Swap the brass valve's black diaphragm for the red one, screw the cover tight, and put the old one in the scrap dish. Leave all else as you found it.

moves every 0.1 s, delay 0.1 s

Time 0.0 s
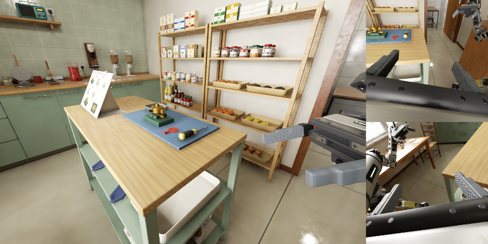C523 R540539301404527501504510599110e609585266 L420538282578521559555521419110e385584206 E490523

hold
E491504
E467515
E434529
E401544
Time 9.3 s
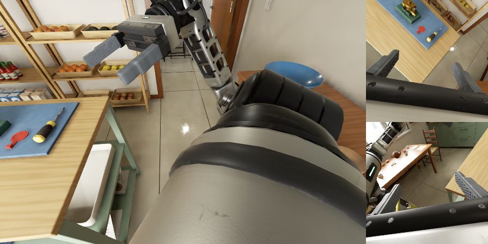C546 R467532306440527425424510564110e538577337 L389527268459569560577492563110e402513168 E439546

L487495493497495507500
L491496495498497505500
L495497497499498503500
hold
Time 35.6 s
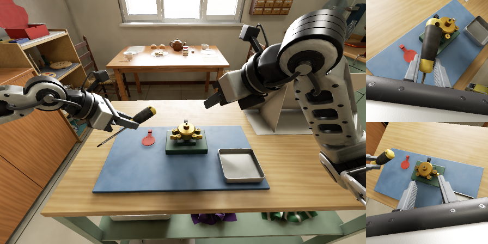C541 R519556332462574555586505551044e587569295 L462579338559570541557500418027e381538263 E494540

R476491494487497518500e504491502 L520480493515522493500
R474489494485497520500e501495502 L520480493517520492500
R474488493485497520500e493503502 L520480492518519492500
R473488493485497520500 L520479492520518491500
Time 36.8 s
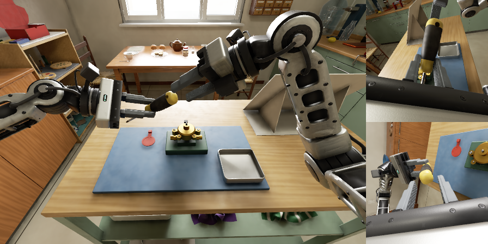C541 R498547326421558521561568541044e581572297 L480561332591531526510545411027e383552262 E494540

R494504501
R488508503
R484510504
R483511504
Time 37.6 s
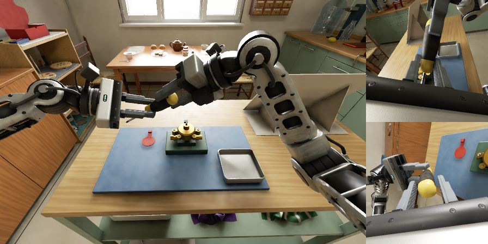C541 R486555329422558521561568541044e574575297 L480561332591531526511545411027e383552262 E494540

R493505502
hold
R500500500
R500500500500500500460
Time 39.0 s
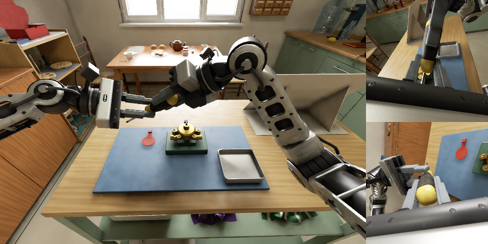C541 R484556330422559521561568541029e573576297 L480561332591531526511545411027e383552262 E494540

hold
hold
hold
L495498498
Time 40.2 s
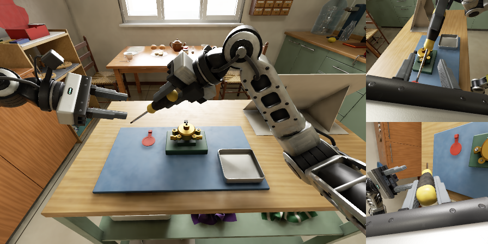C541 R485556332429568519570568520029e569571301 L462558330584542533522530407048e377545252 E494540

R505494517470533484500e495440522 L494513514483477505500
R507494518473536484500e496436517 L494512514485476504500
R508493519476538483500e491435511 L493511514487475503500
R506493518480539482500 L493511513489475502500
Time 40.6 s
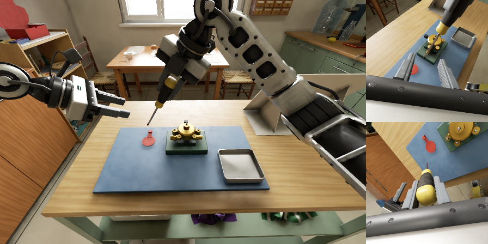C541 R487554340456589512578544456029e564547310 L459564336567559546551509414048e377539255 E494540

R507492518484541480500e472439500 L494509511491478501500
R506497517487542481500e471443495 L496506508494484501500
R507502516491543485500e470466494
R504512510494537489500e477486495 L500500501500498500500
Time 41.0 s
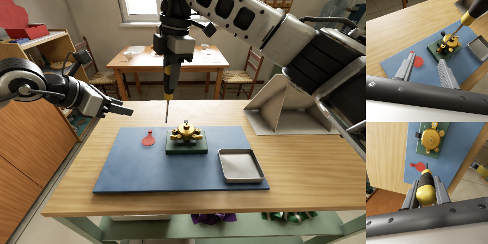C541 R490552349492600502535505407029e550520310 L456568341549567556575500434048e379536259 E494540

R502516505498528494500e490498499 L500500500
R501513502500517498500e501504500
R501507500e503503500
R500502500
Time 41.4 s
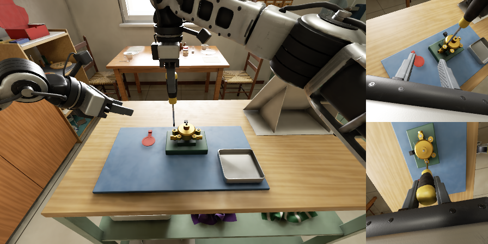C541 R491557351500600500501500400029e547519309 L456568341548567557576500435048e379536259 E494540

hold
hold
R500504500
R500509500
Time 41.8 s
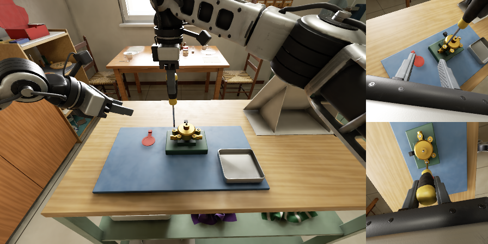C541 R491558351500600500500500400029e548520309 L456568341548567557576500435048e379536259 E494540

R501510501
R501509501
R500505500
hold
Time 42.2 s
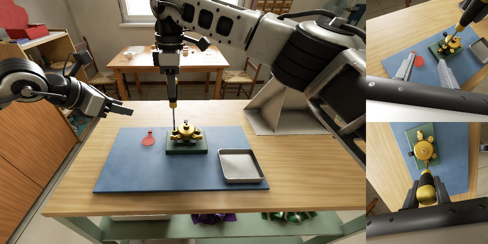C541 R491561351500600500500500400029e548521310 L456568341548567557576501435048e379536259 E494540

hold
R500503500500477500500
R500504500500453500500
R500504501500444500500
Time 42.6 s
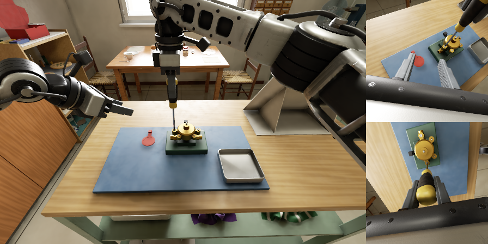C541 R491561351500600501513501401029e548521310 L456568341548567557576500435048e379536259 E494540

R499504501500443500500
R499504501500443500500
R499504500500442500500
R499504500500442500500
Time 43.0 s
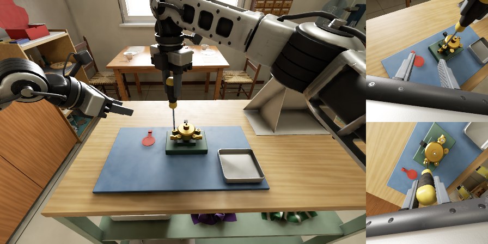C541 R491561351500600501583500444029e548522310 L456568341548567557576500435048e379536259 E494540

R499504500500443500500
R499504500500443500500
R499504500500443500500
R500504500499443500500
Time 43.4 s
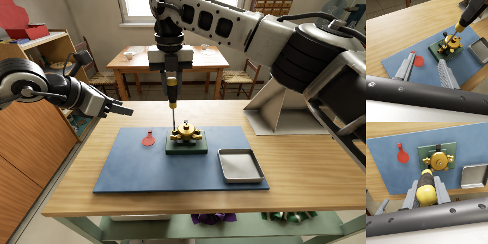C541 R491561351500600501594500535029e548522310 L456568341548567557576500435048e379536259 E494540

R500504500499442500500
R500504500499442500500
R500504500500443500500
R500504500500443500500
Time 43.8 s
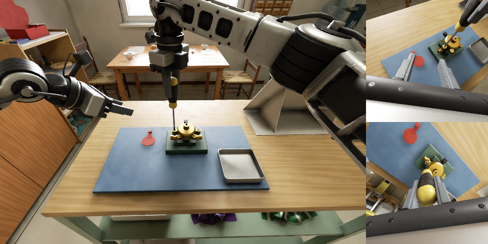C541 R491561351500600500535500594029e548522310 L456568341548567557576500435048e379536259 E494540

R500504500499443500500
R500504500499443500500
R500504500500442500500
R500504500500442500500
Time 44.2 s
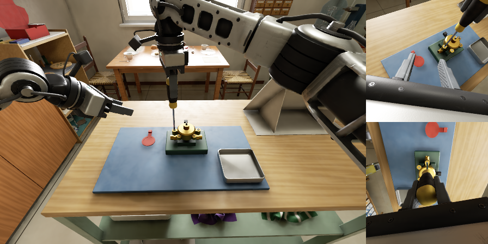C541 R491561351500600500463500593029e548522310 L456568341548567557576500435048e379536259 E494540

R500504500499443500500
R500504500499443500500
R500504500500442500500
R500504500500442500500
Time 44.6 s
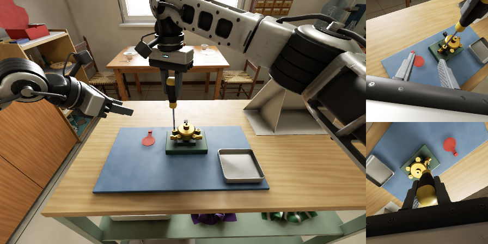C541 R491561351500600500406500533029e548522310 L456568341548567557576500435048e379536259 E494540

R500504501499447500500
R500504501499467500500
R500504500500487500500
hold
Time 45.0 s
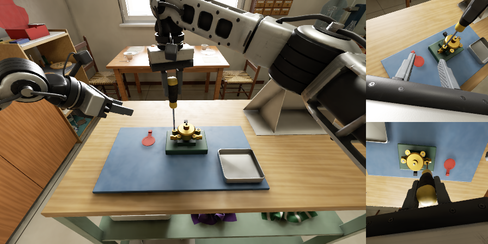C541 R491561351500600500407500464029e548522310 L456568341548567557576500435048e379536259 E494540

hold
R500500501
R500497501499504500500
R500496500500525500500
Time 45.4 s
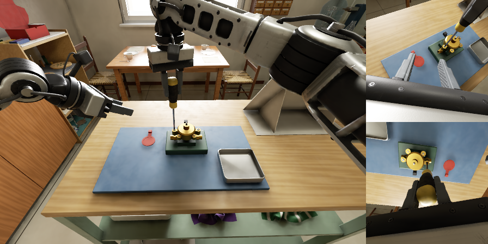C541 R491561351500600500408500461029e548522310 L456568341548567557576500435048e379536259 E494540

R499497499500546500500
R499499500500556500500
R500500500500558500500
R500500500500558500500
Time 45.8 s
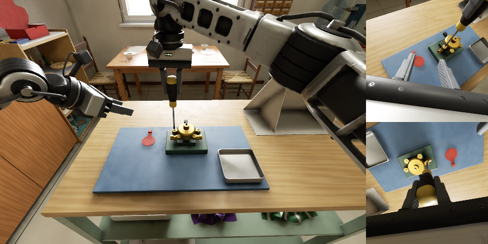C541 R491560351500600500402500518029e548522310 L456568341548567557576500435048e379536259 E494540

R500499500500558500500
R499499500500559500500
R499500500500559500500
R500500500500558500500
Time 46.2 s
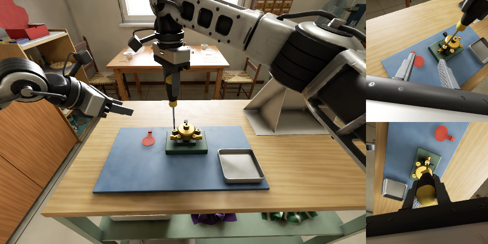C541 R491560351500600500451500587029e548521310 L456568341548567557576500435048e379536259 E494540

R500500501500558500500
R500499501501558500500
R500499500501558500500
R500500500500559500500
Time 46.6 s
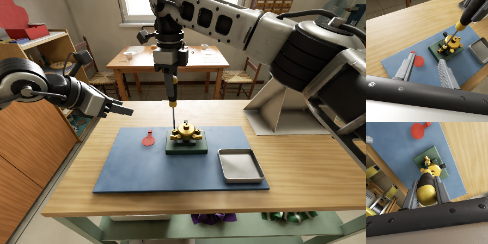C541 R491560351500600500535500594029e548521309 L456568341548567556576500435048e379536259 E494540

R501500500500559501500
R500500500500558500500
R501500500500558500500
R500500500500559500500
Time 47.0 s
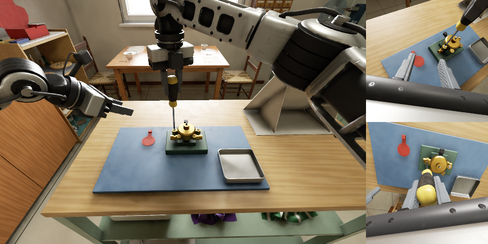C541 R491560351500600501595500533029e548520309 L456568341548567556576500435048e379536259 E494540

R500500500500559500500
R500500500500558500500
R500500500500558500500
R501499500500559501500
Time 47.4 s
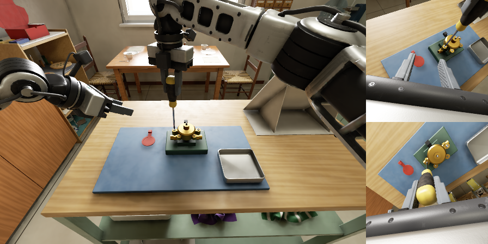C541 R491560351500600501585500448029e548520309 L456568341548567556576500435048e379536259 E494540

R501500500500555501500e501502501
R500503500499534500500
R499507499499508500500
R500505500500478500500
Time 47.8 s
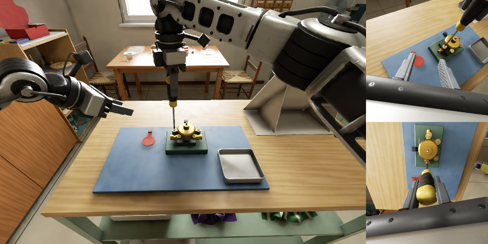C541 R491561351500600500528500404029e548521310 L456568341548567557576500435048e379536259 E494540

R500503500500454500500
R500503501500443500500
R500503501500440500500
R500503500500440500500
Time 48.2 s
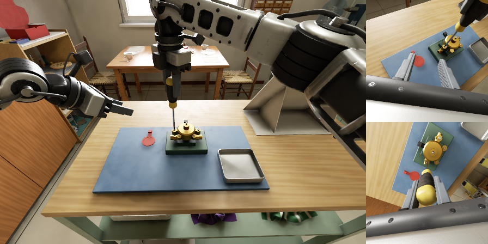C541 R491561351500600500581500442029e548521310 L456568341548567557576500435048e379536259 E494540

R500503500500440500500
R500503500500440500500
R499503500500441500500
R499503500500441500500
